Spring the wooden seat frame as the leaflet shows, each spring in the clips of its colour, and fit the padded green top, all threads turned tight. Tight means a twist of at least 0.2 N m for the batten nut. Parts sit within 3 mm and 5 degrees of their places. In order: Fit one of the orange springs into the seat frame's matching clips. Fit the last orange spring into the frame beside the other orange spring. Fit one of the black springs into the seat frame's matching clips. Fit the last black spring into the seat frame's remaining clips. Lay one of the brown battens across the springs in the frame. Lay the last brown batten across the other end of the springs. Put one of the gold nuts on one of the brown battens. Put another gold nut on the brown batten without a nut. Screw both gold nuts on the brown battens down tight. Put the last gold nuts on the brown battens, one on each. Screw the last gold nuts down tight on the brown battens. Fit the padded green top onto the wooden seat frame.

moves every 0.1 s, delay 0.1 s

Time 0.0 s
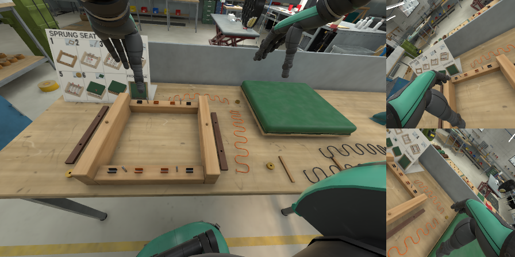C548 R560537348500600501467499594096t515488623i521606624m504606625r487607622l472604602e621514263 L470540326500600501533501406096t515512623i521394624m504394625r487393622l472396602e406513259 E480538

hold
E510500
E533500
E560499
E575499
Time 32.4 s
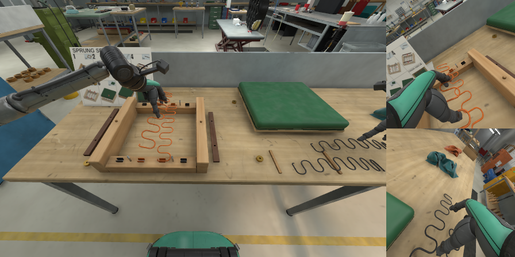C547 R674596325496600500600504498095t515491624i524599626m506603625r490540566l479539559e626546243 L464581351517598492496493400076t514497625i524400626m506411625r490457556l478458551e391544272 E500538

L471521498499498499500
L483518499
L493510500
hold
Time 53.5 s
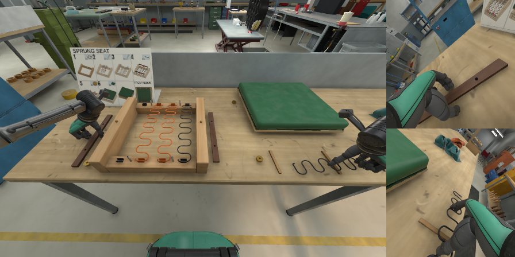C546 R643610307497600500600503504096t515491624i524603625m506603625r490540566l478539560e629530227 L389613344500600500600500498046t515484624i524423625m506423625r490460566l479461559e385551263 E500538

Rt500506501i500497500m500497500 Lt500497500i500503500m500503500
Rt500511501i500491500m500492500 Lt500492500i500508500m500508500
Rt500514500i500488500m500488500 Lt500488500i500512500m500512500
Rt499511500i500488500m500488500 Lt500488500i500512500m500512500
Rt500502501i500498501m500499500 Lt500489500i500511500m500511500
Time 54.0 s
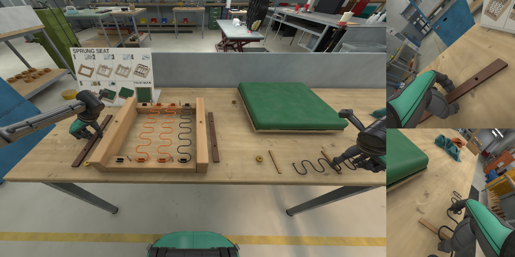C546 R643610307497600500600503504079t515500624i524595625m506593625r490540566l478539560e629530227 L389613344500600500600500498029t515476625i524432625m506432625r490460566l479461559e385551263 E500538

Rt500510501i500495501m500499500r500500498l501501498 Lt500496500i500505500m500505500
Rt501520501i499491502m500496500r500500497 Lt501497499i499501499m500501499
Rt501523500i499488501m500493499l501500497 Lt501488496i499504498m500504497r500499498l500500499
Rt502523499i499485500m500490499r500500497l500500497 Lt502480493i498508497m500508496r500500497l501500497
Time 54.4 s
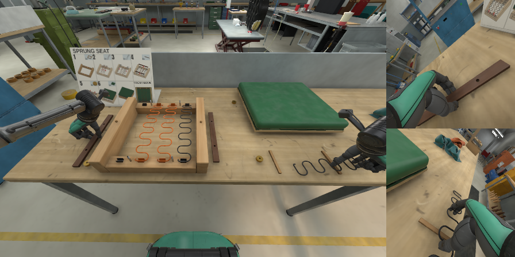C546 R643610307497600500600503503077t515502625i524596625m506592625r490541564l479540558e629530227 L389613344500600500600500498021t515473625i524437625m506437626r490460566l479461559e385551263 E500538

Rr500500497 Lt502478493i499510497m500510496r500500497
R500498500i499484501m500492500l500500498 L500499500i499511497r500500497l501499497
R500492500m500494500r500500497l501501498 L500495500r500500497l501500497
R499485500 L500490500m499511496r500500497l500500498
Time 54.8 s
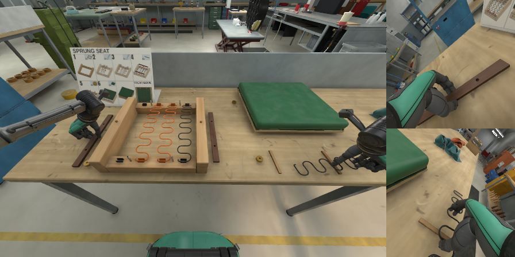C546 R643610307497600500600503503073t515503624i524595625m506588625r490540561l479540555e629530227 L389613343500600500600500498019t515471624i524437625m507437625r490460562l479460556e385551263 E500538

R492478503501498500500t502521500m500496500r500501497l500501498 L501484500r500500497l500500498
R482473507501494501500 L503480499
R471472511501490501500 L508476498r500499498l500499498
R461473514501487501500r500501498l500501498 L515473498
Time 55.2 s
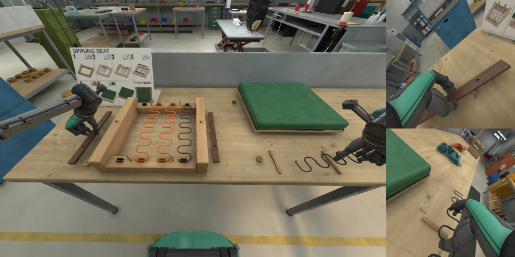C546 R636599310496600501599504511073t515503624i524595625m506588625r490541558l479541553e629527226 L391605343500600500600500498019t515471624i524438625m507437625r491460558l479460553e385549263 E500538

R456476516501485502500 L521471497
R455477517501484502500 L525470497r499499499l500499499
R454479518501483502500r499501499 L527470496e504491508
R453480518502483503500 L529471495e505489510
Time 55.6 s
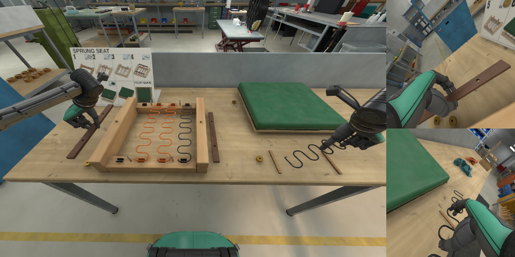C546 R619590316494600501595505531073t515503625i524595625m506588625r490542556l478542551e629530228 L399594342500600500600500498019t515471624i524438625m507437625r490459557l479459552e385547264 E500538

R453481518502483503500 L530473495500500499500r500499499l500499499e505481511
R453481518501483503500 L531475496e506471513
R453482518501483502500e494524528 L532476495e508466513
R453484518501484502500e491523532 L532480495e511468513
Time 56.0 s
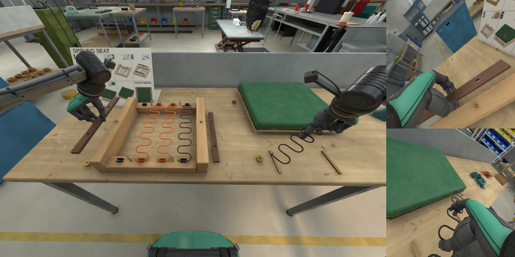C547 R599582324490600501584508554073t515503625i524595625m506588625r490543556l478542551e628539236 L412582340500600501600500498019t515471624i524438625m507438625r490458556l478458551e387539268 E500538

R455486518501486502500 L529486495e511476512
R459491516500488502500 L525495495e510484510
R467497512500491502500 L518504497e508489507
R476501509501494501500 L510510499e505493504
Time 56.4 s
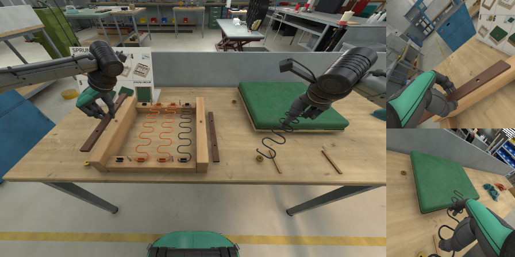C547 R579577331488599499571509570073t515503625i524595625m506588625r490543556l478542551e622550252 L424579338500600500600500498019t515471624i524438625m507438625r490458556l478458551e392527274 E500538

R487503504500497501500t503521500i498484502r500501500 L504508499e502497502
Le501499501
L500499500
R501499499501500500500
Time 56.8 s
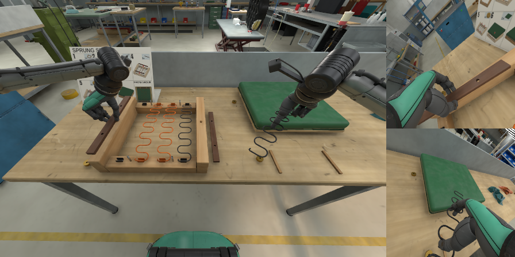C546 R576578333487599499569510572074t516503625i523596625m506588625r490543556l478542551e621551254 L425581338500600500600500498019t515471624i524438625m507438625r490458556l478458551e393527274 E500538

hold
R500499500
hold
B500505500
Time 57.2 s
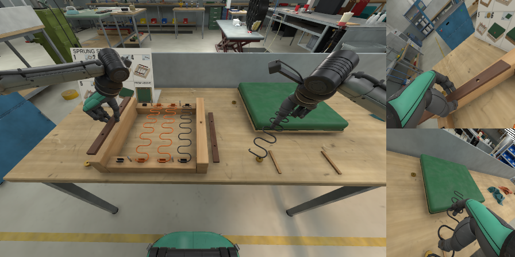C546 R576579333487599499569509572074t516503625i523596625m506588625r490543556l478542551e621551254 L425581338500600500600500498019t515471624i524438625m507438625r490458556l478458551e393527275 E500538

Lt503479493r500499500 B499514499
B498524499
B497533499
B497542499
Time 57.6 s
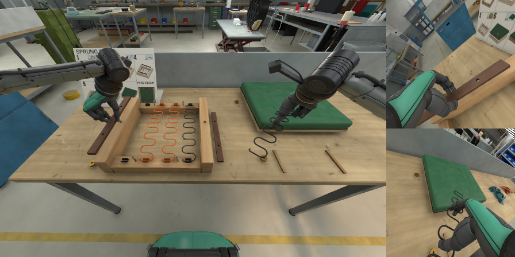C546 R576579333487599499569510572074t516503625i523596625m506588625r490543556l478542551e622551254 L425581338500600500600500498019t515471624i524438625m507438625r490457556l478458551e394527275 E500538

B497549499
B496554498
B496557498
Rt501521500i499483501 B496559498
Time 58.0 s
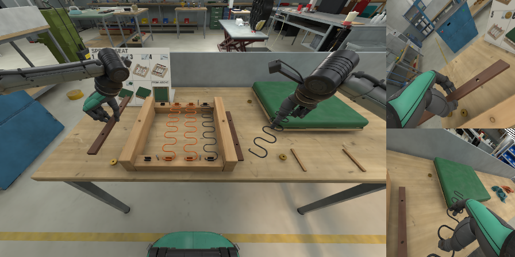C546 R576579333487599499569510572074t516503625i523596625m506588625r490543556l478542551e621551254 L425581338500600500600500498019t515471624i524438625m507438625r490457556l478458551e393527274 E500538

B496560499
B495559498
B496556498
B496551498
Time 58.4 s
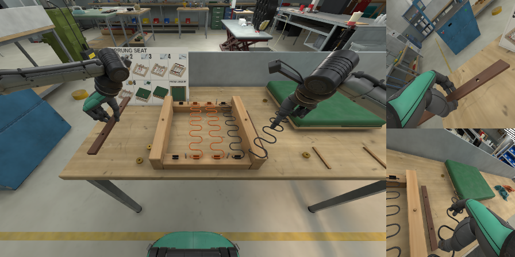C546 R576578333487599499569509572074t516503625i524595625m506588625r490543556l478542551e621551254 L425581338500600500600500498019t515471624i524438625m507438625r490457556l478458551e393527275 E500538

B497544499
B497537499
B498528499
B499519499
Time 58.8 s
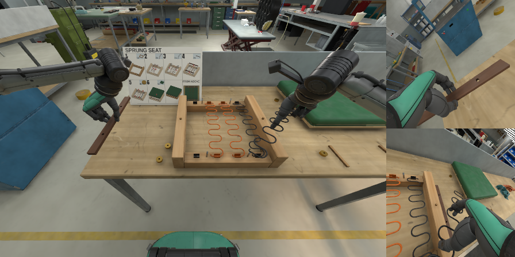C546 R576578333487599499569509572074t516503625i524595625m506588625r490543556l478542551e623551254 L425581338500600500600500498019t515471624i524438625m507438625r490457556l478458551e395527275 E500538

hold
hold
hold
hold
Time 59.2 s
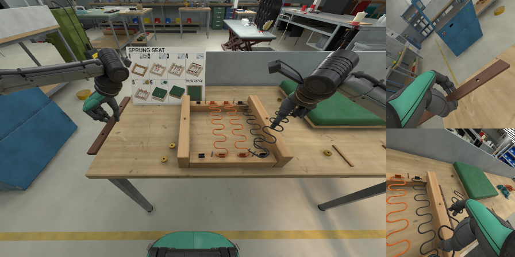C546 R576579333487599499569510572074t516503625i524595625m506588625r490543556l478542551e621551254 L425581338500600500600500498019t515471624i524438625m507438625r490457556l478458551e392527274 E500538

hold
hold
hold
hold
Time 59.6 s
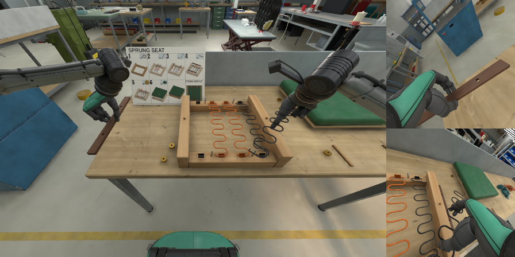C546 R576578333487599499569509572074t516503625i524595625m506588625r490543556l478542551e621551254 L425581338500600500600500498019t515471624i524438625m507438625r490457556l478458551e393527275 E500538

hold
Rt500522500i499485501
hold
R496500501500499500500
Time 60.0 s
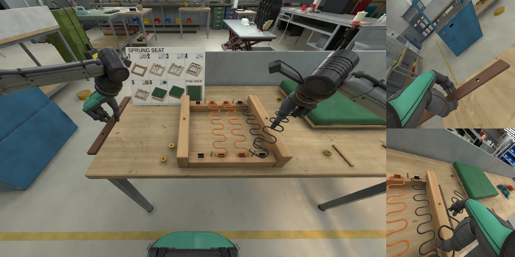C546 R576579333487599499569509572074t515503625i524595625m506588625r490543556l478542551e621551254 L425581338500600500600500498019t515471624i524438625m507438625r490457556l478458551e393527275 E500538

R488501504500497500500
R477502508501494501500t503522500
R467503512501491501500
R459504515501488501500
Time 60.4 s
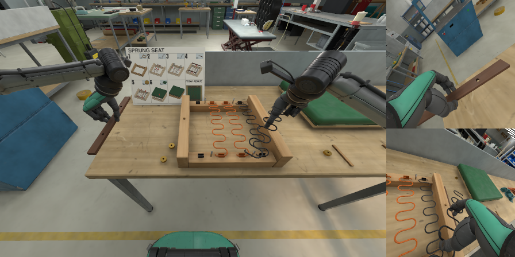C546 R569579335486599499564509576074t515503625i524595625m506588625r490543556l478542551e619553257 L425581338500600500600500498019t515471624i524438625m507438625r490457556l478458551e393527275 E500538

R453504517501486501500
R451504517502484502500
R450504518502482502500
R450503518502482502500e476505523
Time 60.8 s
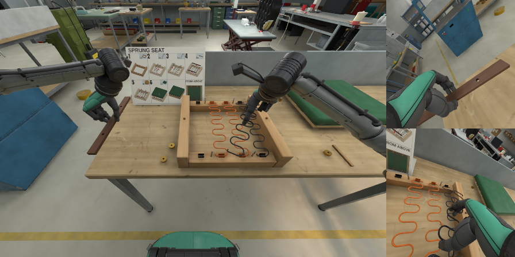C546 R549581342485599497546509588074t515503625i524595625m506588625r490543556l478542551e609559268 L425581338500600500600500498019t515471624i524438625m507438625r490457556l478458551e393527274 E500538

R450503518502482503500
R450504518502482503500
R450505518501483503500
R451506518501484503500
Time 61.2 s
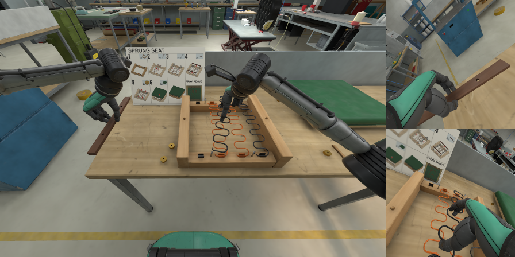C546 R528584350483598495521509597074t515503625i524595625m506588625r490543556l478542551e598562278 L425581338500600500600500498019t515471624i524438625m507438625r490457556l478458551e393527275 E500538

R455508517501486502500
R462510514501488502500
R472512510501491502500
R483512506501495502500
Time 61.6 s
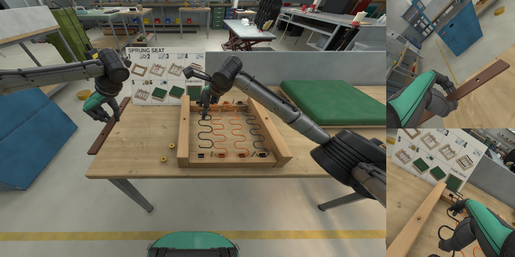C546 R510587356482598491501509600074t515503625i524595625m506588625r490543556l478542551e585563285 L425581338500600500600500498019t515471624i524438625m507438625r490457556l478458551e393527274 E500538

R493507502501498501500e498500501
hold
R501499500
Rt503522499
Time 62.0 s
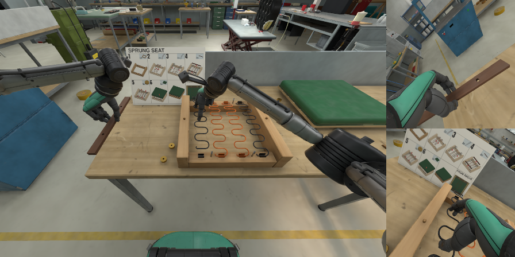C546 R507590357481598492498508600074t515503625i524595625m506588625r490543556l478542551e582564286 L425581338500600500600500498019t515471624i524438625m507438625r490457556l478458551e393527274 E500538

R500500499500500499500
R500504497501501497500
R499509496501502495500
R499513497501502495500 Lt503480494m499511495
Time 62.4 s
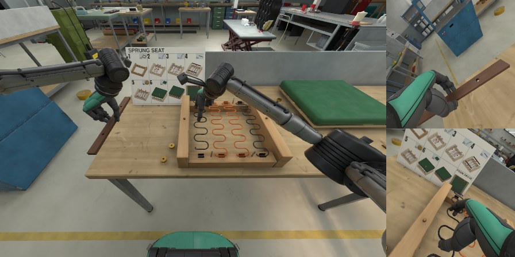C546 R507591357484598493499507600073t516503624i524595625m506588625r490543556l478542551e582564286 L425581338500600500600500498019t515471624i524438625m507438625r490457556l478458551e393527274 E500538

R499514498501501496500
R500512499
R500510499500500499500
R500509500
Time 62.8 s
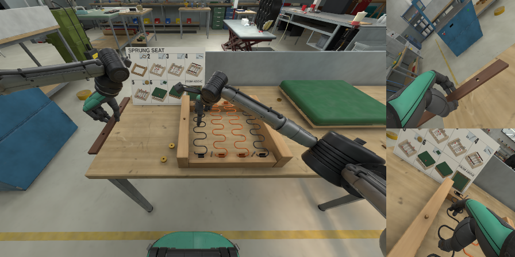C546 R507597356488599494501506600073t516503624i524595625m506588625r490543556l478542551e581565286 L425581338500600500600500498019t516471624i524438625m507438625r490457556l478458551e393527274 E500538

R500507500
R500504499
hold
hold
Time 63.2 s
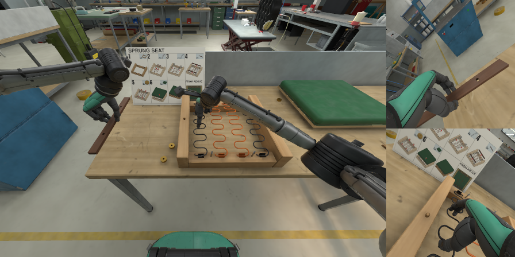C546 R507600356489599494501506600073t516503624i524595625m506587625r490543556l478542551e581567286 L425581338500600500600500498019t516472624i524438625m507438625r490457556l478458551e393527275 E500538

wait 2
Rt501518500i498486501m500497500
Rt500507501i499494501m500499500
Rt500499500i500501500m500501500
hold
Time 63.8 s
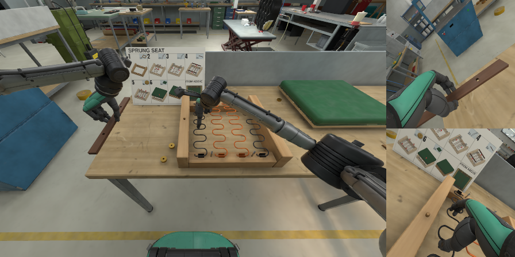C546 R507600356489599494501506600075t516502624i523596625m506588625r490543556l478542551e581567285 L425581338500600500600500498019t516472624i524438625m507438625r490457556l478458551e393527275 E500538

Rt500499500i500502500m500502500 Lt501480494m499510496
Rt500499500i500502500m500503500
Rt500496500i500504500m500506500
Rt500491499i500508499m500513500r500499502l500499501
Ri500506500r500498506l501498505
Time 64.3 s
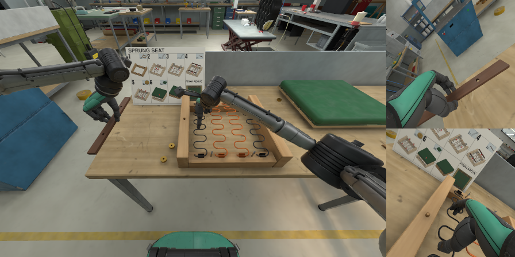C546 R507600356489599494501506600082t516499624i524600625m506592625r490543556l478542551e581567286 L425581338500600500600500498019t515472624i524438625m506438625r490457556l478458551e393527275 E500538

R500500500t499495500i500502500r500498504l500498504
Ri500497501r500498506l501498504
Rr500499505l500499505
Rm500503500l501500504
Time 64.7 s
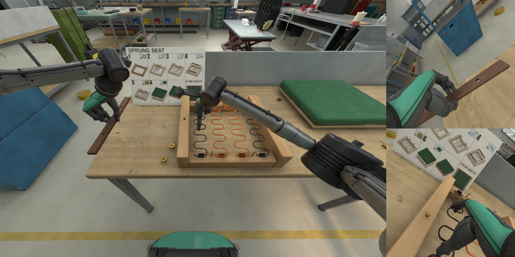C546 R507600356489599494501506600096t515491624i524604625m506601625r490540562l478539556e581567286 L425581338500600500600500498019t515472624i524438625m506438625r490457556l478458551e393527275 E500538

R500496501 L506500499500502500500
R501491501r500500501 L513500497500504500500e504492503
R501488501m500502499r500500501 L520501496500506500500e508485505
R502489500m500500499 L526501495500508500500e509486506
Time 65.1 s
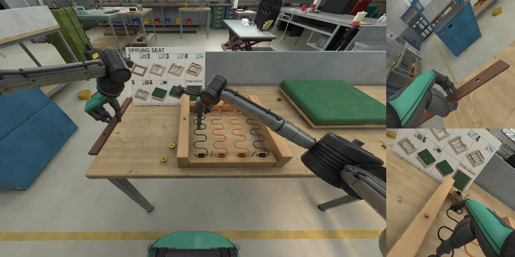C546 R507598357489599494501506600096t515491624i524603625m506604626r490540565l479539559e581566286 L428581337500600500600500496019t515472624i524438625m506438625r490457556l478458551e394525275 E500538

R502484500m500499500 L531499493500510500500e513483508
R505482500500501500500 L535502491500512500500e516485510
R517477501500506500500 L537499493500513499500e516488510
R532480499500512499500 L537501492499514499500
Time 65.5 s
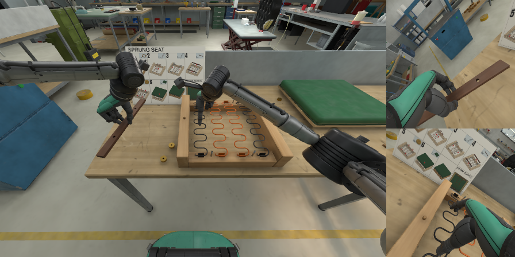C547 R508592357489599494501506600096t515491624i524603625m506603625r490540566l479539559e581563287 L440582334500600501598500481019t515472624i524438625m506438625r490457556l478458551e399519278 E500538

R543484499500516498500 L536500492500514500500
R546487499500518498500e522492492 L535499492500514500500
R545491499500519498500 L534500493500514499500
R543492499500519498500 L533500493500514499500
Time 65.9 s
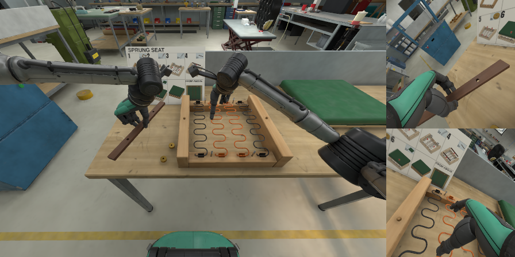C546 R524584357489599497523506597096t515491624i524603625m506603625r490540566l479539559e589561284 L455582331500600500592500462019t515472624i524438625m506438625r490457556l478458551e405517283 E500538

R542494499500519498500 L532501493500514500500
R541495499500519498500 L532500493500514500500e515497508
R540496498500519498500 L532500493500514499500e516495507
R539496499500519498500 L531499493500514499500e515495506
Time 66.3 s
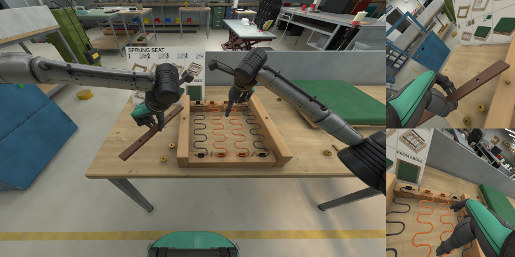C546 R544582356491600500552504585096t515491624i524603625m506603625r490540566l479539559e597559280 L471583328500600500581500442019t515472624i524438625m506438625r490457556l478458551e413516287 E500538

R539497499499518498500 L530500493500514500500
R538498499499518498500 L531501493500514500500
R538499499499519498500 L531501494500514499500
R538499499500519498500 L531499494500514499500
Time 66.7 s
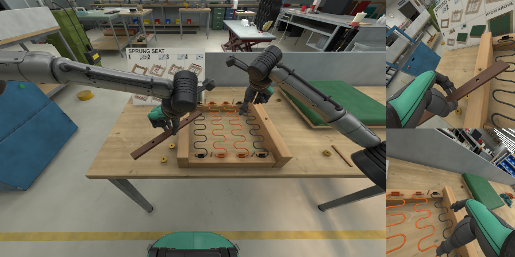C546 R561581356494600501573504568096t515491624i524603625m506603625r490540566l479539559e601558278 L484584325500600500567500426019t515472624i524438625m506438625r490457556l478458551e420516291 E500538

R539500499499519498500 L531500493500514500500e517496505
R539501499499519498500 L532500493500514500500
R540503499499519498500e507495496 L532500493500514499500
R541505499499518498500 L532500493500514499500
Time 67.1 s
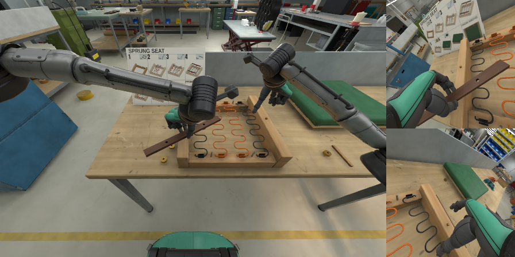C546 R575581356496600502588503548096t515491624i524603625m506603625r490540566l479539559e603557276 L496584323500600500553500415019t515472624i524438625m506438625r490457556l478458551e427515292 E500538

R542507500499518499500 L533501493500514499500
R543510500499519499500 L534501493500514500500
R540516499499518499500 L535501493501514500500
R536521499499516498500 L535501492501514499500
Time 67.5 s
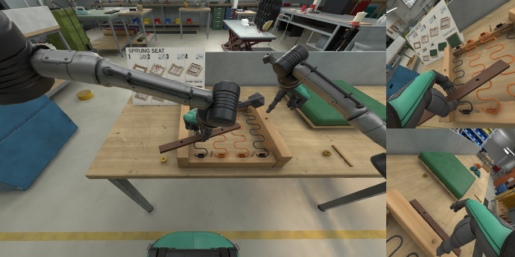C546 R593584356498600501597502522096t515491624i524603625m506603625r490540566l479539559e605556274 L510584320500600499534500406019t515472624i524438625m506438625r490457556l478458551e435516294 E500538

R526524499499513498500 L536503492500514499500
R514523499499510499500 L536504492500514500500
R505516500500506500500 L534505493500512500500
L529505494500510499500
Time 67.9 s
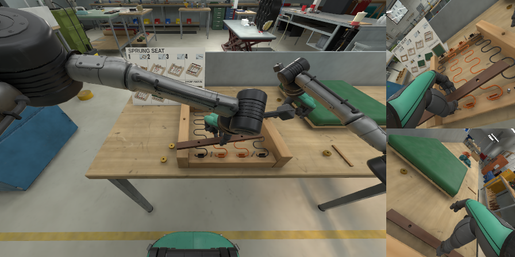C546 R605595355499600499600501501096t515491624i524603625m506603625r490540566l479539559e604559274 L527586316499600500512500401019t515472624i524438625m506438625r490457556l478458551e448519296 E500538

L522506495500508499500
L515508496500506499500
L508506498
L503502499
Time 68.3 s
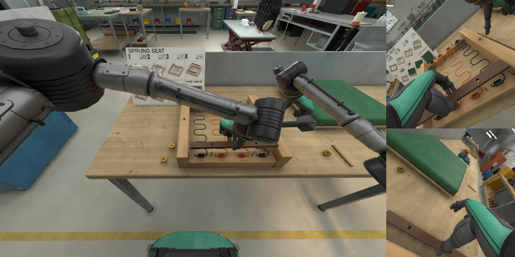C546 R605596355499600500600501500096t515491624i524603625m506603625r490540566l479539559e604559274 L536588315500600500502500400019t515472624i524438625m506438625r490457556l478458551e452521296 E500538

hold
hold
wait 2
R501500499
hold
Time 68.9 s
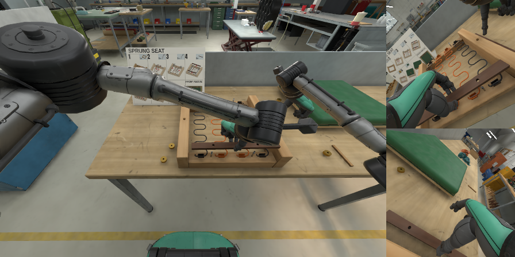C546 R605596355499600500600501501096t515491624i524603625m506603625r490540566l479539559e604559274 L536589314500600500501500400019t515472624i524438625m506438625r490457556l478458551e453521296 E500538

hold
hold
L499505496501501500500
L499512493
L499516494
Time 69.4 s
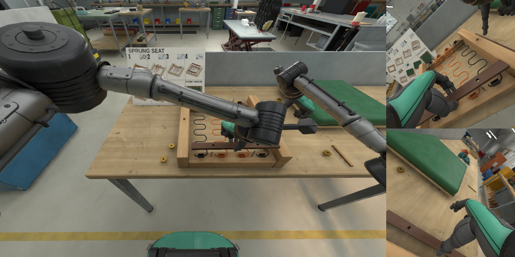C546 R605596355499600500600501501096t515491624i524603625m506603625r490540566l479539559e604559274 L536590314500600500501500400019t515472624i524438625m506438625r490457556l478458551e452522296 E500538

L500515497500501500500e502505501
Re502497500 L500511499e502502500
L499506499
L500502500
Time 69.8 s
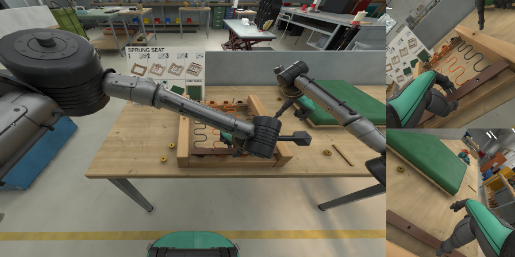C547 R605596355499600499600501501096t515491624i524603625m506603625r490540566l479539559e604559274 L536596312500600500500500400019t515472624i524438625m506438625r490457556l478458551e453523296 E500538

L500503500
L500503501
L500503501
L500503500
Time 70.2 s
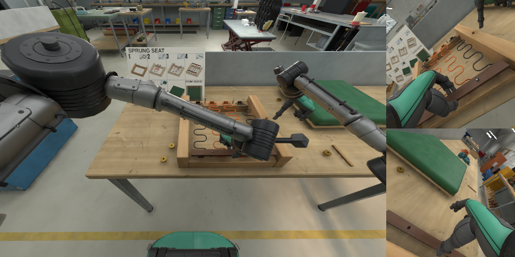C546 R605596355499600500600501501096t515491624i524603625m506603625r490540566l479539559e605558274 L536597313500600501500501400019t515472624i524438625m506438625r490457556l478458551e454524296 E500538

L499503499t501480494i498511496m499509496
L499503499
L500503499
hold
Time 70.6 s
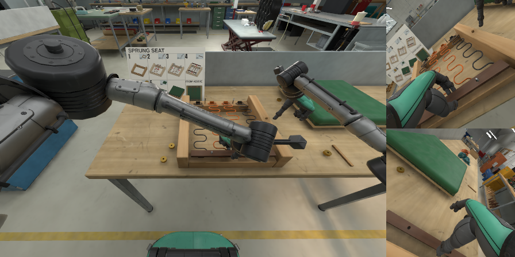C546 R605596355499600500600501501096t515491624i524603625m506603625r490540566l479539559e605558274 L536599313500600501500501400019t515472624i524438625m506438625r490457556l478458551e454525296 E500538

hold
hold
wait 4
Rt500498500i500501500m500501500 Lt501489497i499505498m500504498
Lt500499500i500501500m500501500
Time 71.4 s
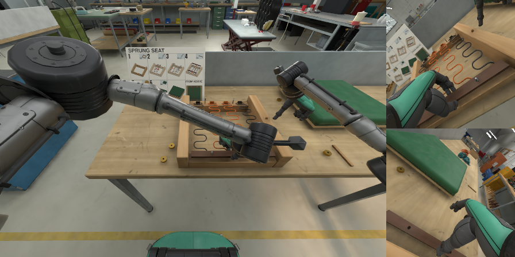C546 R605596355499600500600501501096t515491624i524603625m506603625r490540566l479539559e605558274 L536599312500600501500501400019t515472624i524438625m506438625r490457556l478458551e454525296 E500538

Ri500501500 Lt500501500i500499500m500499500
Rm500501500 Lt500502500i500499500m500499500
Lt500502500i500498500m500498500
Lt500502500i500497500m500497500
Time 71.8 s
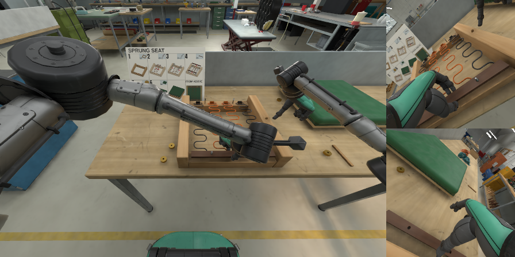C546 R605596355499600500600501501096t515489623i524604625m506604625r490540566l479539559e605558274 L536599312500600501500501400023t515474625i524436625m506436625r490457556l478458551e454525296 E500538

Lt500505500i500493500m500493500r500501502l501502502
Lt500503500r500502506l500501503
Lr500501505l501502506
Lr500501503l500500504
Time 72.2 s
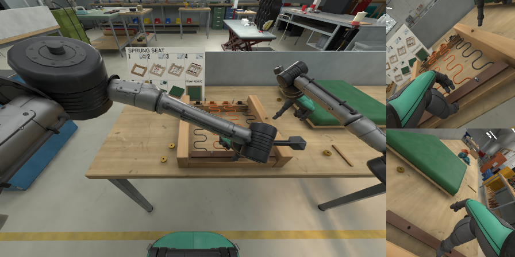C546 R605596355499600500600501501096t515489623i524604625m506604625r490540566l479539559e605558274 L536599312500600501500501400034t515478625i524429625m506429625r490459561l478460554e454525296 E500538

L499494500r500500502l500500502
L499484499r500500502l500500502
L493476501r500500502
L480473505r500500502e477484499
